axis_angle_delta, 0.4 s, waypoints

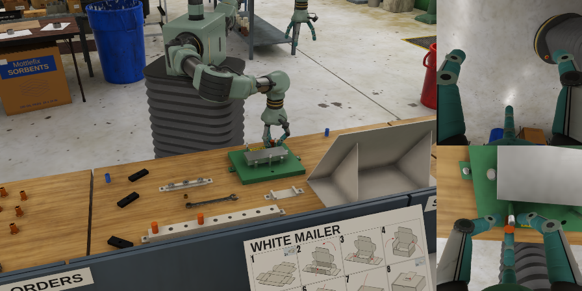R 422 -250 47, -1 0 -100, -99 -17 1, 30, tips 0 -23 147, 20 12 147, -20 11 146. L 375 476 234, 0 0 -100, 0 -100 0, 142, tips 0 82 147, 71 -41 147, -71 -41 147. Base. Camera 684 -1477 788, -31 80 -52, 94 35 -3

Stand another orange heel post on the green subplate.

right position: -0.2 -0.6 5.0; gripper: 3.0; thumb: 0.0 0.1 -0.1; index: 0.0 0.0 0.0; middle: 0.0 0.0 0.0
left position: 0.0 0.0 0.0; rotation: 0.44 0.90 0.03 0.1
base: 0.0 0.0 0.0
